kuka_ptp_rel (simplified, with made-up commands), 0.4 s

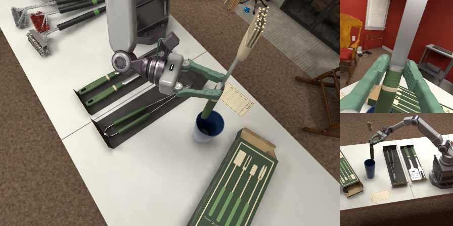R joints 36 52 80 102 78 46, 577 -161 1109, 80 60 1, 60 -80 0, 25. Camera 678 -379 1465, -28 25 -93, 60 80 3

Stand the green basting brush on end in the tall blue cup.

PTP_REL {A1 -2.63, A2 0.13, A3 0.49, A4 4.93, A5 -4.01, A6 -1.84}
GRIP(0.0)
